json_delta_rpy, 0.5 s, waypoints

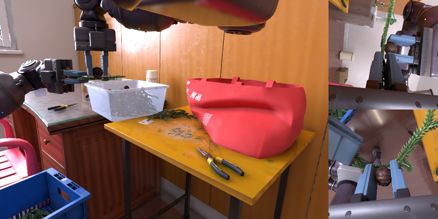R 576 -147 231, 1 0 -100, 44 -90 0, 25. L 598 -90 210, -35 -94 0, 0 0 100, 8. Camera 38 -335 266, 97 2 -24, 2 -100 2

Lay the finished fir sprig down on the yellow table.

{"right": {"position": {"x": 0.0, "y": 0.6, "z": -0.1}, "rotation": {"roll": 0.3, "pitch": 0.4, "yaw": -3.7}, "grip": 0.23}, "left": {"grip": 0.47}}
